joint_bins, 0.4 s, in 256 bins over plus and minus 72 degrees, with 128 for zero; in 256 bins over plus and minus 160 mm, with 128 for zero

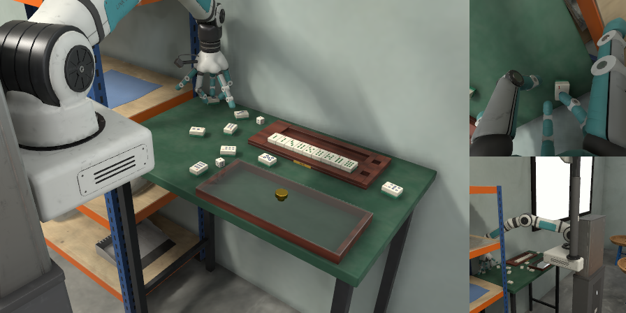R joints -26 69 53 0 58 21, 697 310 38, 0 0 -100, 100 8 0, 42, tips 0 -29 146, 111 -36 131, 17 23 146, -17 24 147, -113 -36 129. Torso joints 697. Base. Camera -209 -632 612, 63 58 -52, 68 -73 1

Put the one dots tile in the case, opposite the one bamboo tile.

128 128 129 128 127 128 67 128 128 128 128 128 128 128 128 128 128 128 128 128 128 128 128 128 128 128
